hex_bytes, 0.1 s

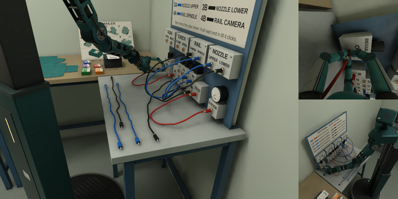R 89 380 1165, 95 25 19, 32 -75 -58, 6, tips 0 -11 151, 10 6 150, -10 6 151. Base. Camera 444, 1 46 89, 100 -2 0

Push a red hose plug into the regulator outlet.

8047FF806800800800C5D8007DC82982D81383E7CE8198457FB800803
